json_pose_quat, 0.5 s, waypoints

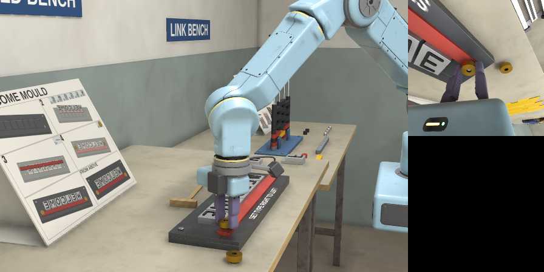R 417 477 46, 0 0 -100, -85 53 0, 25. Camera 148 1358 383, 34 -92 -19, -94 -34 0
{"arm": {"position": [0.417, 0.477, 0.046], "rotation": [0.001, 0.483, -0.875, 0.001], "gripper": 0.025}}

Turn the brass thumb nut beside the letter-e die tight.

{"arm": {"position": [0.430, 0.484, 0.046], "rotation": [-0.002, -0.050, -0.999, -0.001], "gripper": 0.016}}
